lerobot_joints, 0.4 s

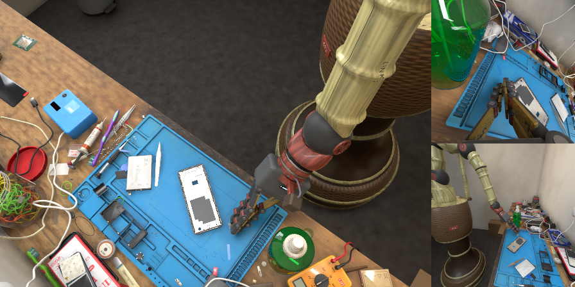R joints -49 9 84 68 -151 29 -58, 492 426 791, 63 36 -69, 78 -36 52, 2. Torso joints 266. Camera 487 560 1475, 5 -44 -90, -99 10 -10
{"j1.pos": -48.6, "j2.pos": 9.3, "j3.pos": 84.1, "j4.pos": 67.5, "j5.pos": -151.0, "j6.pos": 28.7, "j7.pos": -58.4, "grip.pos": 1, "t1.pos": 266.2}

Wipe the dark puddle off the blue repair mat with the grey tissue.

{"j1.pos": -48.6, "j2.pos": 8.0, "j3.pos": 84.9, "j4.pos": 68.7, "j5.pos": -151.7, "j6.pos": 29.5, "j7.pos": -57.7, "grip.pos": 4, "t1.pos": 266.2}
